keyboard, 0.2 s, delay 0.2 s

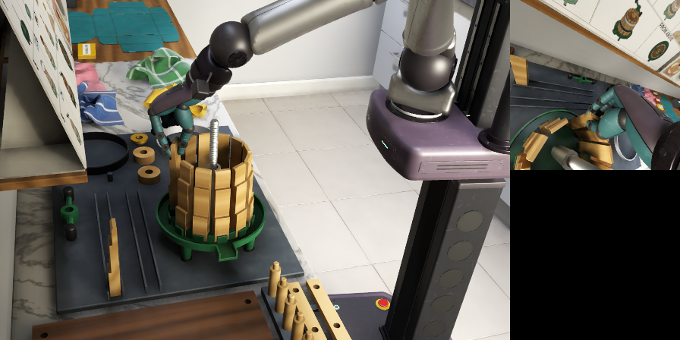R -113 590 974, 6 100 1, -98 6 21, 3, tips 15 32 124, 26 50 125, 5 50 125, -10 41 58, -20 38 54. Base. Camera 791, 4 54 84, 100 -7 0

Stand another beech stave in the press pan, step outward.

> x2
